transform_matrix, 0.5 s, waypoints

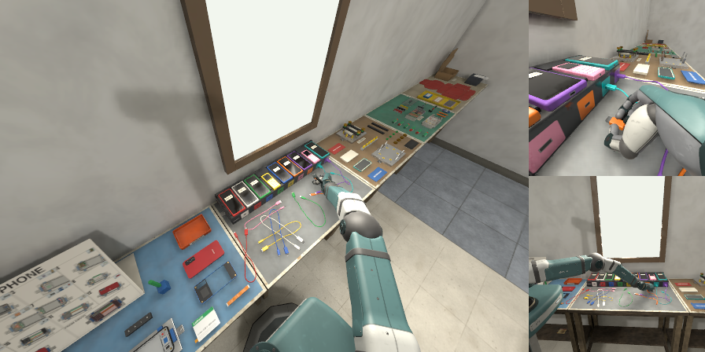R 638 566 4, -1 63 -78, 100 5 3, 5, tips 18 32 106, 18 61 106, 6 43 74. Base. Head 52 50. Camera -15 232 826, 40 51 -76, 79 -62 0
matrix: -0.052 0.999 -0.008 0.638 0.774 0.045 0.631 0.566 0.631 0.026 -0.776 0.004; gripper: 0.005; thumb: 0.018 0.032 0.106; index: 0.018 0.061 0.106; middle: 0.006 0.043 0.074
base: 0.000 0.000 0.000
head: 0.908 0.873

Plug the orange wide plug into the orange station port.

matrix: -0.042 0.999 -0.018 0.637 0.778 0.044 0.626 0.566 0.626 0.012 -0.779 0.007; gripper: 0.010; thumb: 0.018 0.032 0.107; index: 0.016 0.071 0.113
